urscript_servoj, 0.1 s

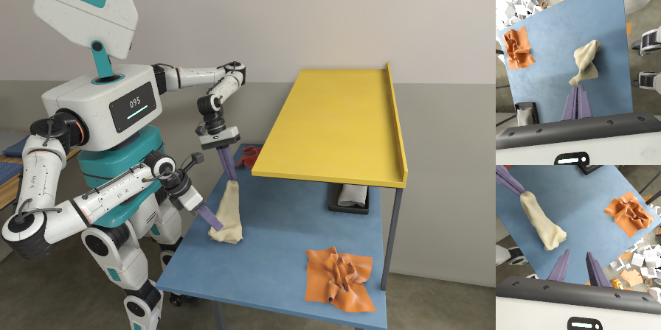R joints 64 55 -68 121 74 -73 11, 451 -144 181, 26 34 -90, 79 -62 0, 40. L joints 82 43 -90 130 66 -79 3, 401 97 173, 29 -16 -94, -95 -10 -28, 2. Torso joints 409. Base. Camera 887 -815 841, -36 77 -52, 92 37 -9
servoj([1.1255, 0.9643, -1.1838, 2.1142, 1.2835, -1.2719, 0.1851]) # right
rq_move(176) # right
servoj([1.4361, 0.7471, -1.5679, 2.2624, 1.1444, -1.3863, 0.0521]) # left
rq_move(251) # left
set_torso([0.409])
set_base([0.000, 0.000, 0.0000])

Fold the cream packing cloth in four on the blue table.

servoj([1.1274, 0.9094, -1.1996, 2.1015, 1.2402, -1.2949, 0.2557]) # right
servoj([1.3978, 0.8046, -1.5882, 2.2729, 1.1431, -1.3562, 0.0152]) # left
rq_move(246) # left
set_base([0.000, 0.000, 0.0004])
